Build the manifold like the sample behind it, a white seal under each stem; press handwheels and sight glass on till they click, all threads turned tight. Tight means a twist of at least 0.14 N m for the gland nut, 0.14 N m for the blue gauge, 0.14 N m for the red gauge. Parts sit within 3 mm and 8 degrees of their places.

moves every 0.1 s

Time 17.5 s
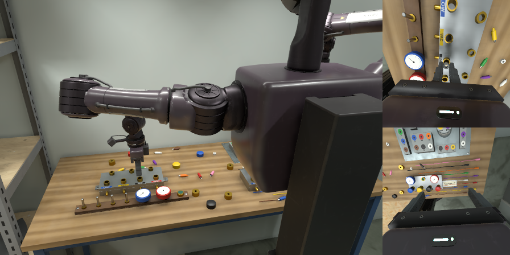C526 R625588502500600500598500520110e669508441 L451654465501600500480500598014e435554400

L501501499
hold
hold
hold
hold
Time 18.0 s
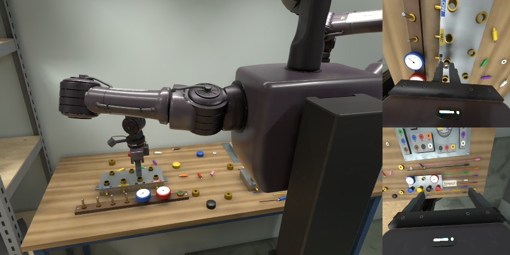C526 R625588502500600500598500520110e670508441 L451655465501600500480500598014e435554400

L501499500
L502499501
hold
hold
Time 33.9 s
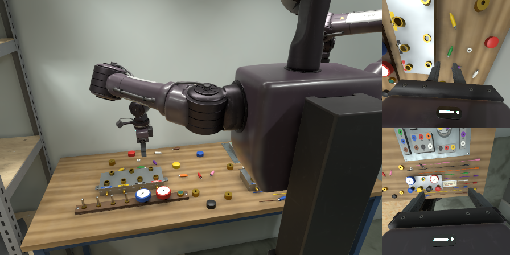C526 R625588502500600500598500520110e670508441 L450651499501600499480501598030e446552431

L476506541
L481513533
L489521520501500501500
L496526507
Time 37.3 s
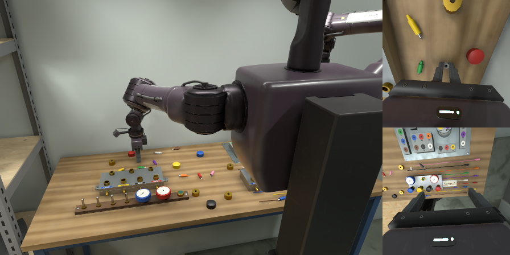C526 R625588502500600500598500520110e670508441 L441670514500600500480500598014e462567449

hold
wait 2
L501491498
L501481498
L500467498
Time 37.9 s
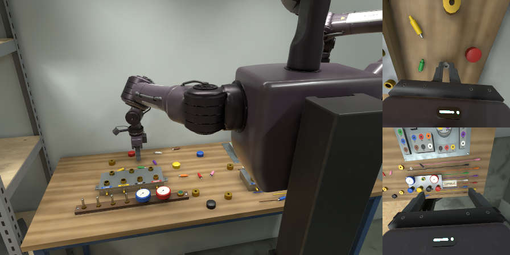C526 R625588502500600500598500520110e670508441 L441666515500600500480500598014e460565448

L500457497e494472495
L501455498e496473497
L501461498
L501473498
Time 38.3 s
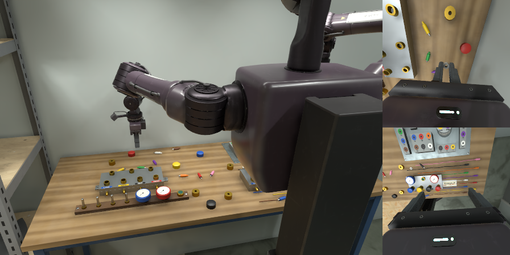C526 R625588502500600500598500520110e670508441 L441648514500600500480500598014e456553445

L500483498
hold
L501497499
L501499499
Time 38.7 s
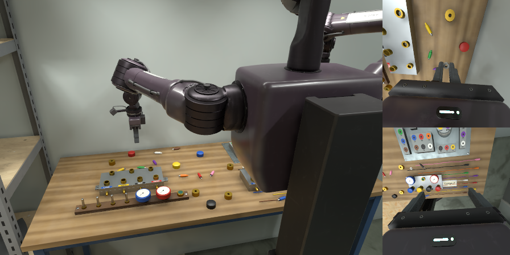C526 R625588502500600500598500520110e670508441 L441644514500600500480500598014e456551444

hold
B500499501
B496493511
B490483528
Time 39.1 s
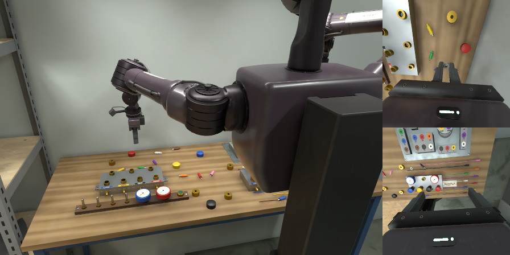C526 R623588503500600500597500523110e670508442 L439645511500600500478500598014e456551443

B485474544
B483471550
B484473545
B489481531
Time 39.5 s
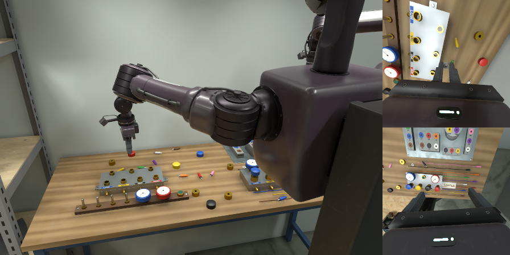C526 R622588504499600500593500536110e675508451 L438643486500600501464499593014e462551422

B496493513
hold
hold
hold
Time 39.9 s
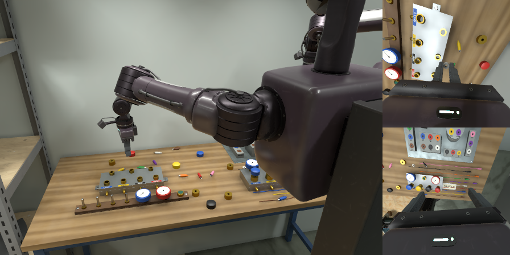C526 R619588506500600500593500537110e674508454 L436645486500600500464501593014e464552420

hold
hold
hold
hold
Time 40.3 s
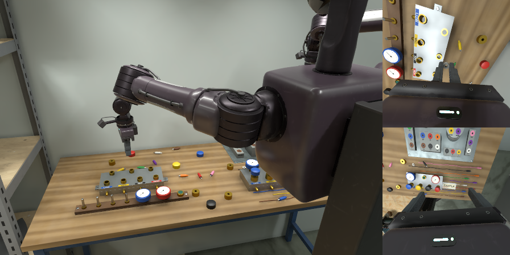C526 R620588505500600500593500537110e675508453 L437644485500600500464500593014e464551419

hold
hold
L495499493
L489499485
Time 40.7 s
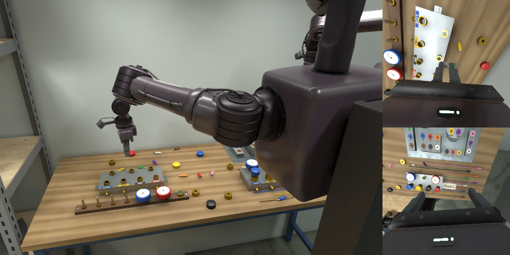C526 R620588506500600500593500537110e675508453 L435644484500600500464500593014e463551418

L480501475
L471503466
L465505460
L464506460
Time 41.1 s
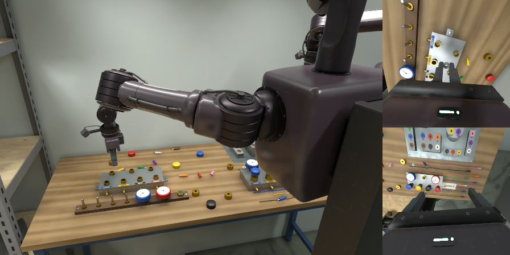C526 R620588505500600500593500537110e675508453 L425646467500600500463500593014e456551405

L473512469
L484518480
L493517490
L498512497
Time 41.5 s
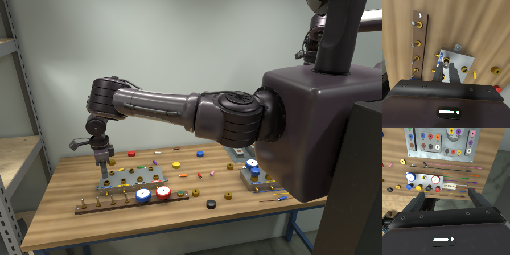C526 R620588505500600500593500537110e675508453 L419653458500600500464500593014e454554399

hold
L502500499
hold
L501499499
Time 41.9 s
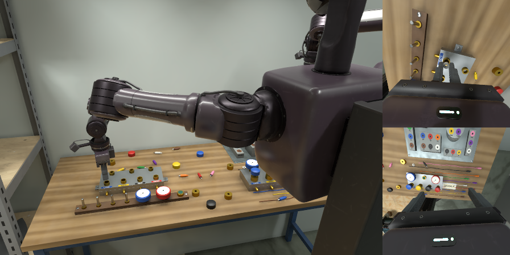C526 R620588505500600500593500537110e675508453 L420654459500600500464500593014e454555399

hold
hold
hold
hold
hold
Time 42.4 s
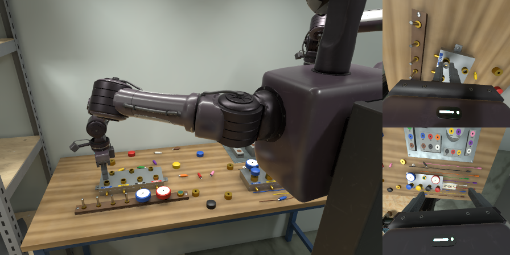C526 R620588505500600500593500537110e675508453 L420654459500600500464500593014e454555399

L501503499
L502507499
L502509499
L501507500
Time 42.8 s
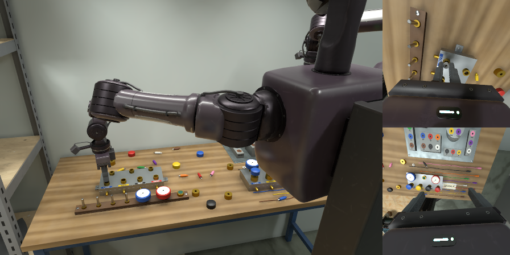C526 R620588505500600500593500537110e675508453 L420657459500600500464500593014e454556400

L501505500
L502503499
L501501499
hold
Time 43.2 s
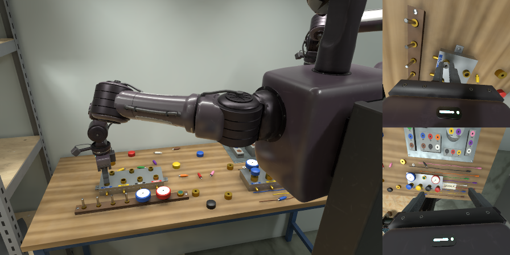C526 R620588505500600500593500537110e675508453 L420659459500600500463500593014e454557400

hold
hold
L502501499
L503500499
hold
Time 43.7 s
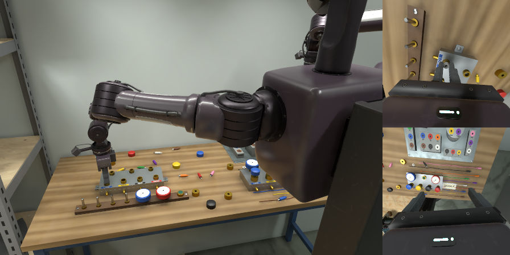C526 R620588505500600500593500537110e675508453 L420659459500600500464500593014e454557400

L501500500
L500499501
hold
L499498500
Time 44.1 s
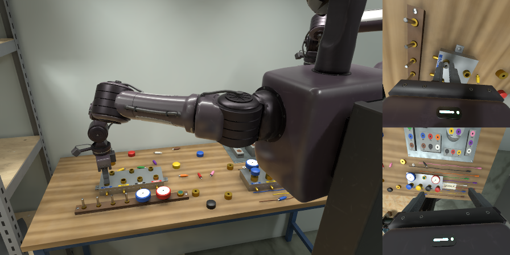C526 R620588505500600500593500537110e675508453 L420659459500600500464500593014e455557401

hold
L498498499
hold
L499498498
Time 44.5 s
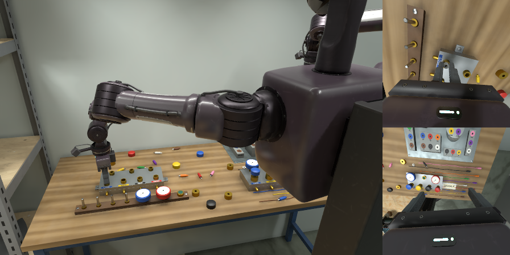C526 R620588505500600500593500537110e675508453 L420659459501600500464501593014e454557401

L499499498
L500499497
L501499497
L502499498
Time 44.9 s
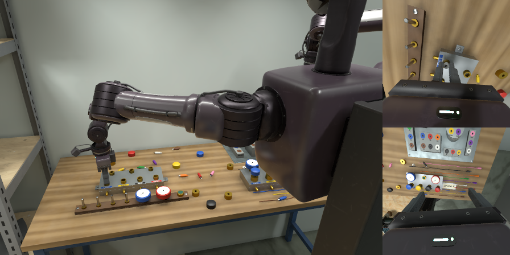C526 R620588505500600500593500537110e675508453 L420659459500600500464500593014e454557400

hold
L502499499
L502499500
L501499500
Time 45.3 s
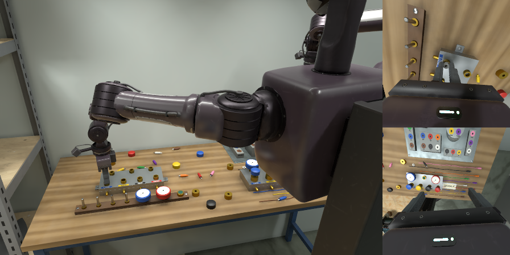C526 R620588505500600500593500537110e675508453 L420659459500600500463500593014e454557400

L500499500
hold
L500499499
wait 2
L501499499500500501510
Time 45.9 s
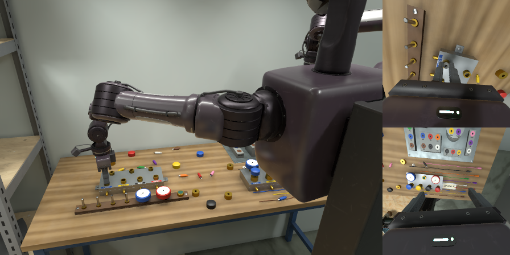C526 R620588505500600500593500537110e675508453 L420659459500600500464500593014e454557400

hold
hold
hold
hold
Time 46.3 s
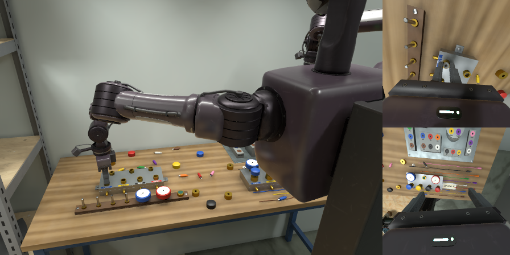C526 R620588505500600500593500537110e675508453 L420659459500600500464500593023e454557400

hold
hold
hold
hold
hold
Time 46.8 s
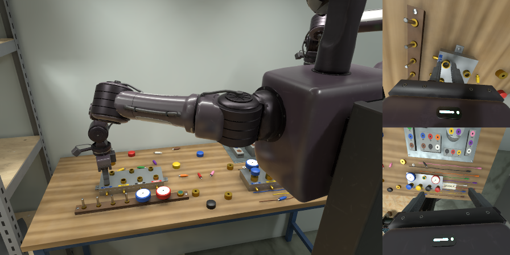C526 R620588505500600500593500537110e675508453 L420659459500600500464500593024e454557400

L501492499500500500506
L502484499
L510474500501498500500
L522470500500496500500
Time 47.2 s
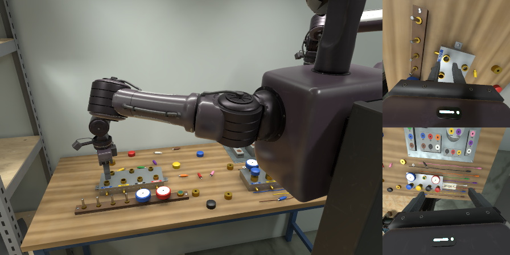C526 R620588505500600500593500537110e675508453 L423651460500600500462499592030e454554398

L538478502500492500500
L552491504500489500500
L559499505500489500500
L560502505500489499500
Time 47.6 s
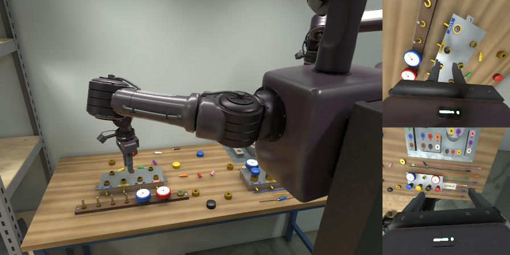C526 R620588505500600500593500537110e675508453 L445648466499600500448499585030e453553396

L560502504500488499500
L560502504500487500500e510500519
L560502504500488500500
L559502504500488499500
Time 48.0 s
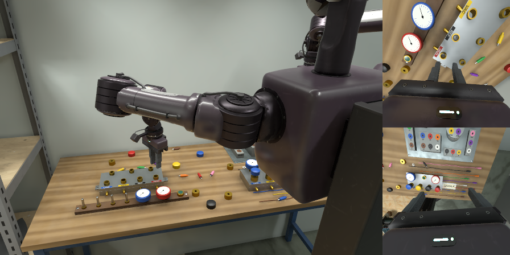C526 R620588505500600500593500537110e675508453 L470649473499600500433499574030e456554404

L559502505500488499500
L560503504500488500500e524499532
L559503504500488500500e526496532
L559502505500488499500e529500531
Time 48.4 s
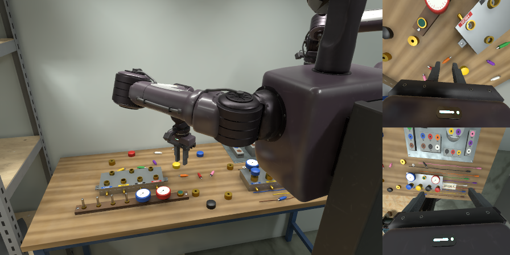C526 R620588505500600500593500537110e675508453 L496650480499600500421499561030e462554417

L559503504500487499500e535500532
L558502504500487500500e536499530
L558501505500488500500e538504528
L559503504500488500500e541507526
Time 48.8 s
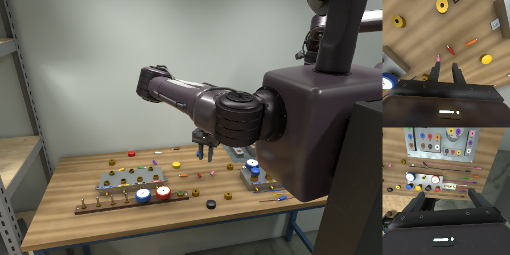C526 R620588505500600500593500537110e675508453 L521652487499600500410500544030e475554433

L559502504500488499500e548499524
L558502504500488499500e548501520
L558502505501488500500e549508517
L557503503500488500500e551507514
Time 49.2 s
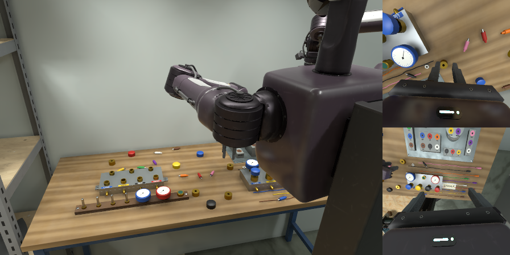C526 R620588505500600500593500537110e675508453 L547653494500600500404500527030e495556446

L552502504501489500500e550501510
L544506503501491500500e546506505
L529515502500494499500e533514502
L514523500e520518500
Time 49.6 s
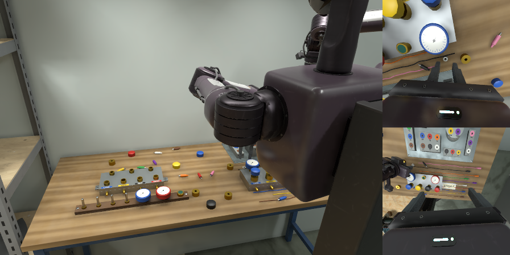C526 R621588505500600500593500537110e675508453 L563658499500600499401500515030e513559452

L503520500e511514500
L499513499501500500500e506507499
Le504503500
L500501498
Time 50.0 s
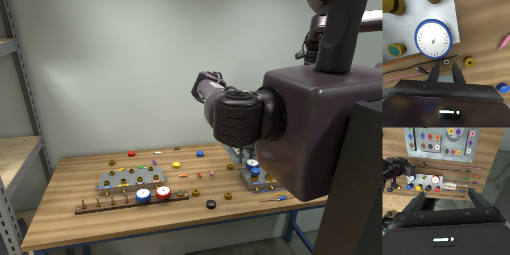C526 R620588505500600500593500537110e675508453 L564664499500600500401500515030e516563452

hold
L499499499
hold
hold
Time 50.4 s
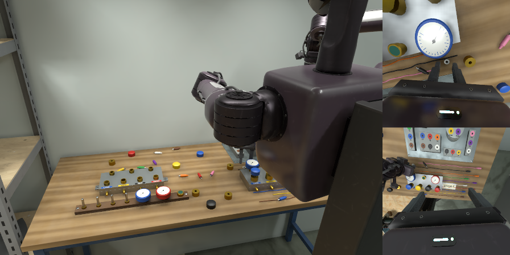C526 R620588505500600500593500537110e675508453 L564664499500600500401500515030e516563452

L498499499
L497499499
hold
hold
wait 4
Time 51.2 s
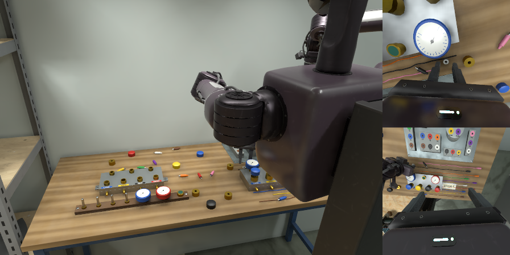C526 R620588505500600500593500537110e675508453 L563664499500600500401500515030e515563452

L499507498
L499514499
L500514499
L500511499
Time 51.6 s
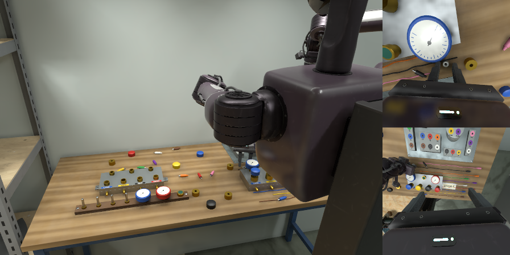C526 R620588505500600500593500537110e675508453 L563668499500600500401500515030e517566452

L499506498
hold
hold
L499499499500500499479
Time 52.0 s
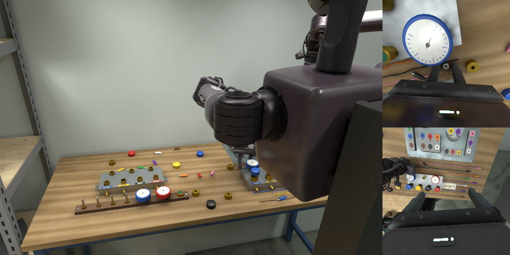C526 R620588505500600500593500537110e675508453 L563670499500600500401500515030e517567452

hold
L500500499500500500500
hold
hold
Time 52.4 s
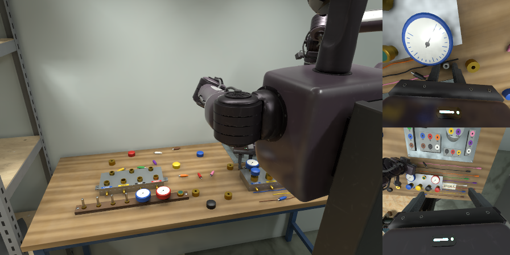C526 R620588505500600500593500537110e675508453 L563670499500600500401500515030e517567452

hold
hold
hold
hold
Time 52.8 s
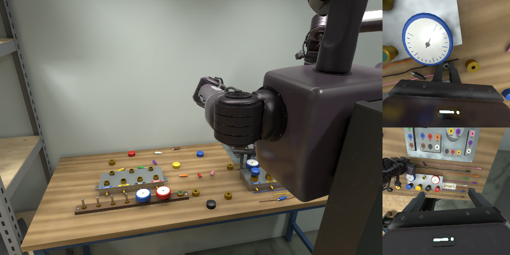C526 R620588505500600500593500537110e675508453 L563670499500600500401500515014e517567452

hold
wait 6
L500493498
L500484498
L499472499
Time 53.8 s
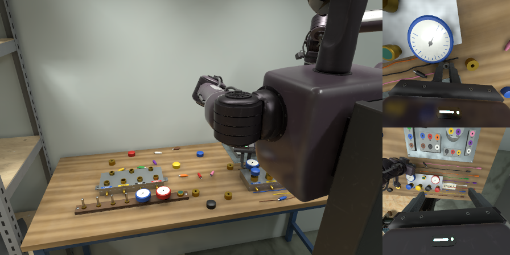C526 R620588505500600500593500537110e675508453 L564667499500600500401500515014e516565452

L497462498
L491457497
L483458497e484467499
L467471496e474470497
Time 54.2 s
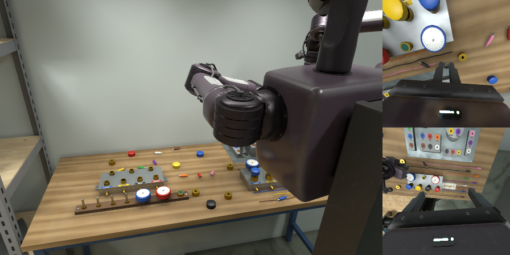C526 R620588505500600500593500537110e675508453 L560650498500600500401500515014e509554451

L452485494e461482494
L444495493e453489490
L441499492
L442500492
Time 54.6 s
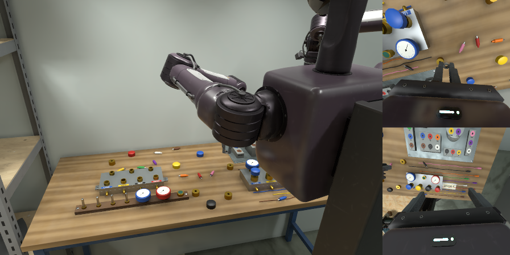C526 R620588505500600500593500537110e675508453 L538646492500600500401500515014e490547443

L443500493
L443500493e463495480
L443500493
L442500493
